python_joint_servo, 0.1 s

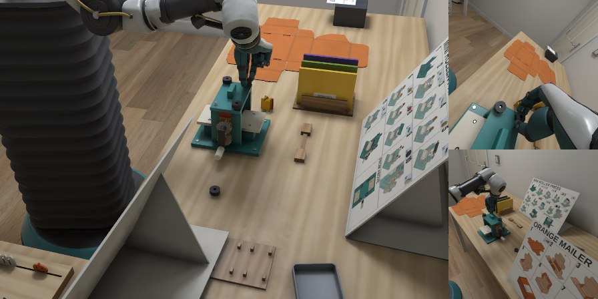R joints 46 21 60 52 -99 -72, 568 -310 138, -1 0 -100, 34 94 0, 16, tips 16 31 124, 24 61 125, 7 62 126, -10 43 56, -22 42 51. Torso joints 428. Base. Camera 522 -1348 720, -1 79 -61, 100 0 -1
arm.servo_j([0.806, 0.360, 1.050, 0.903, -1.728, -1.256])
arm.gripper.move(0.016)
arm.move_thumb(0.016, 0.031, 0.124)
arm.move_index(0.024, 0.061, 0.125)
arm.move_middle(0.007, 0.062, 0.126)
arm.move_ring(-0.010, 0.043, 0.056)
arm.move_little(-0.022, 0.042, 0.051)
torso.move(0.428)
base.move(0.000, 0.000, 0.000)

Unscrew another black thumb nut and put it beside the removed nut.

arm.servo_j([0.718, 0.375, 1.200, 0.897, -1.654, -1.069])
arm.gripper.move(0.021)
arm.move_thumb(0.016, 0.028, 0.124)
arm.move_index(0.024, 0.064, 0.125)
arm.move_middle(0.007, 0.066, 0.126)
arm.move_little(-0.021, 0.041, 0.051)
